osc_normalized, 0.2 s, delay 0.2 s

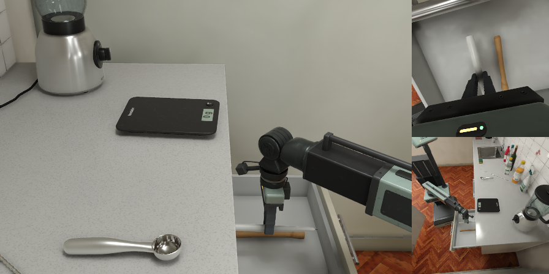R 585 379 585, 0 0 -100, 97 -23 0, 16. Camera -339 771 1418, 85 -20 -49, -23 -97 1

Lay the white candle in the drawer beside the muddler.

[0.000, 0.000, 0.000, 0.000, 0.000, 0.000, 0.85]
